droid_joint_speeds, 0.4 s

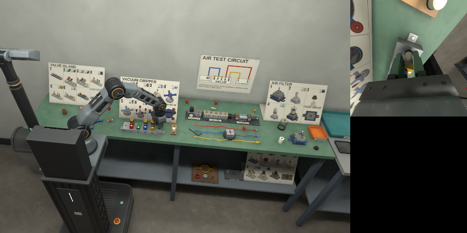R joints 58 41 92 0 47 0, 326 -428 68, -1 0 -100, -84 -54 1, 23. Torso joints 532. Base. Camera -922 -566 1323, 73 2 -68, 8 -100 5

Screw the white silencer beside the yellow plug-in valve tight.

[0.00, 0.00, 0.00, -0.01, 0.00, -2.20, 0.76, 0.000, 0.000, 0.000, 0.000]
